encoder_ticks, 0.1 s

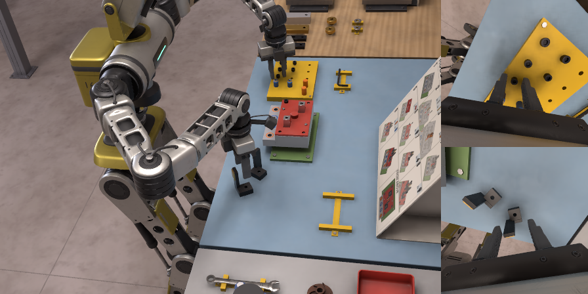R joints 87 56 -89 125 -93 90 39, 355 -195 970, 0 0 -100, 51 -86 0, 50. L joints 97 72 -111 117 -95 76 -22, 369 313 915, 0 0 -100, 93 37 0, 28. Torso joints 437. Base. Camera 670 -1291 2017, -24 72 -65, 97 22 -12
3033,2683,1040,3470,995,3072,2489,50,3149,2863,780,3382,967,2911,1794,28,437,0,0,2048

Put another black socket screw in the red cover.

3033,2683,1040,3470,995,3072,2489,50,3150,2863,780,3382,967,2912,1794,0,437,0,0,2048
